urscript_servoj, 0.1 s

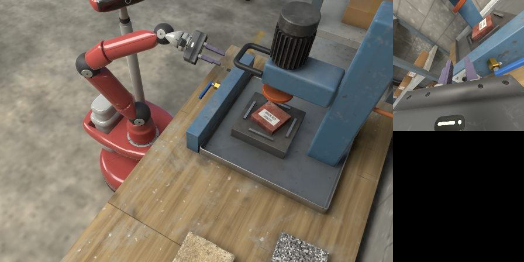R joints -39 -30 -7 100 137 -38 71, 429 88 1012, 97 13 -19, 1 -84 -55, 27. Torso joints 119. Camera 821 -764 1849, -29 51 -81, 87 50 1
servoj([-0.6752, -0.5249, -0.1309, 1.7484, 2.3977, -0.6608, 1.2328])
rq_move(193)
set_torso([0.119])

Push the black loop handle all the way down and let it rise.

servoj([-0.6887, -0.4507, -0.1651, 1.5801, 2.3532, -0.7146, 1.1048])
